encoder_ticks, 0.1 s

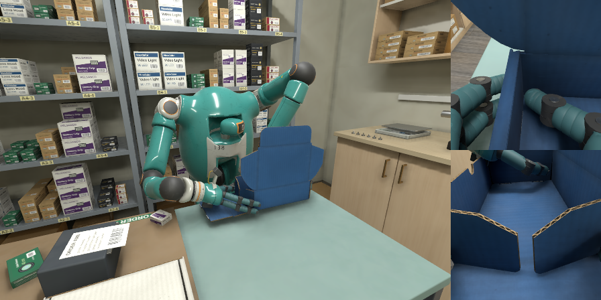R joints 35 24 -3 90 -86 85 -157, 470 -78 32, 1 94 -33, 100 1 5, 126, tips 0 -76 145, 12 75 147, -12 75 146. L joints 122 29 -139 126 -157 80 69, 507 126 36, 90 6 -44, 7 -100 1, 10, tips 0 7 140, 12 -20 147, -12 -19 147. Torso joints 477. Base. Camera 1036 -342 392, -90 33 -30, 35 94 -3
2444,2326,2014,3075,1066,3014,261,126,0,-76,145,12,75,147,-12,75,146,3440,2378,468,3483,258,2960,2828,10,0,7,140,12,-20,147,-12,-19,147,477,0,0,2048

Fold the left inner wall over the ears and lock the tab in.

2450,2326,2014,3075,1064,3010,286,118,0,-58,151,12,65,150,-12,66,149,3397,2349,439,3472,194,3025,2857,6,0,14,142,12,-13,144,-12,-13,144,476,0,0,2048
